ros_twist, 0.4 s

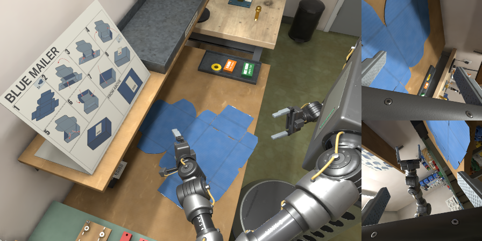R 251 -88 108, 63 78 -3, -28 18 -94, 110. L 559 231 158, 64 -60 -48, 31 -38 87, 110. Base. Camera 269 705 1073, 29 -52 -80, -87 -50 0

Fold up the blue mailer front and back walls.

right_twist: {linear: {x: -0.028, y: 0.079, z: 0.032}, angular: {x: -0.26, y: -0.39, z: -0.25}}
right_gripper: {position: 0.110}
left_twist: {linear: {x: 0.000, y: 0.000, z: 0.000}, angular: {x: 0.00, y: 0.00, z: 0.00}}
left_gripper: {position: 0.110}
cmd_vel: {linear: {x: 0.000, y: 0.000}, angular: {z: 0.000}}
